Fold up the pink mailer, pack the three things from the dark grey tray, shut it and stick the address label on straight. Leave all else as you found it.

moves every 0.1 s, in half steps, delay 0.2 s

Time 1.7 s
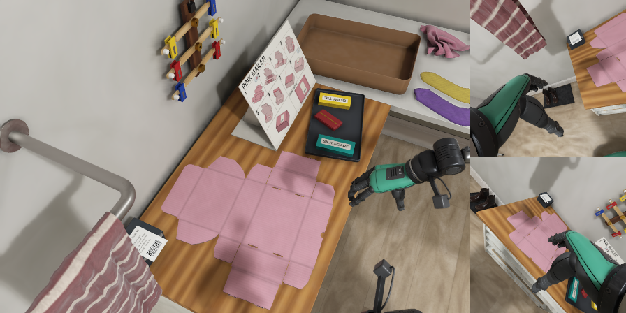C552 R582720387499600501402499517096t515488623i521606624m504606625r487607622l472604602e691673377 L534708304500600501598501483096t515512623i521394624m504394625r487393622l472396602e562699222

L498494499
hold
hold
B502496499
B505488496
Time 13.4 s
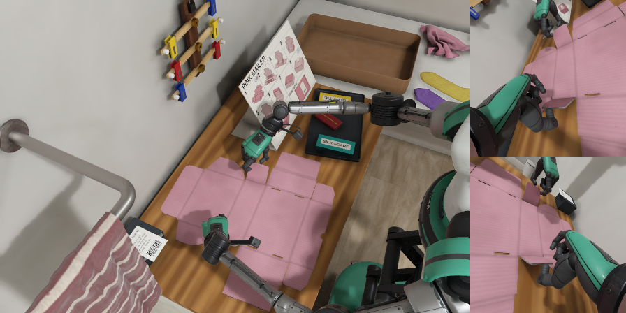C552 R508780460492600495422491439021t520524603i516577607m506543574r490540566l479539560e611730477 L482780397499600509513509401021t518476603i516423607m506457574r490460566l479461559e545730314

R475516459499524502500t498494502 L511516551502474501500t498506502
R475526462498524499500t497493502 L512526547500474500500t498507502
R477536466498526499500t497493502e492508487 L509540540501474498500t497508502
R481532468499526502500t498495501 L509534537503474499500t498506501
R486534471501528503500t498497500 L510536531502472501500t498504500
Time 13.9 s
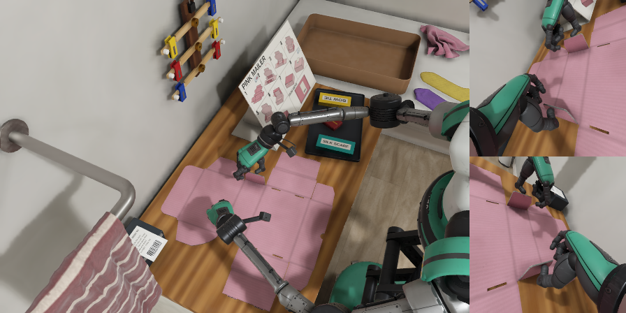C552 R503782451492600496411491455026t518519606i516577607m506543574r490540566l479539560e610731475 L485781408497600509532509406025t518480605i516423607m506457574r490460566l479461559e546732316

R487538472502530501500 L510536528501470503500t498503500e507512519
R487540477502522501500 L508540524501478503500e507512519
R490542479500510500500 L507542522
R495530487 L505532513500496500500t500500499
hold
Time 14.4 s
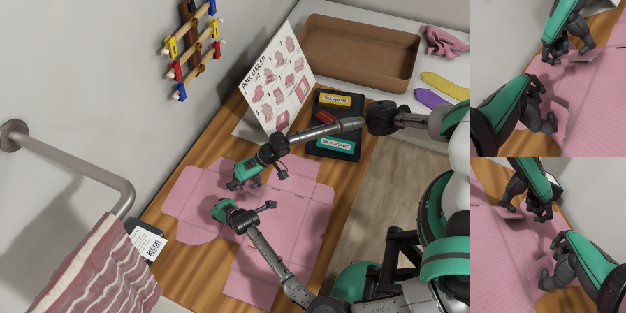C552 R498791444490599498403490476030t515515607i516577607m506543574r490540566l479539560e608734470 L487790416494599509553510416030t515485607i516423607m506457574r490460566l479461559e547735321

Rt501500499 Lt502499499
Rt502500499
R499502502 L499502502t503500499
R501482506t503500499 L498484499
R503458509t502500500 L497458493
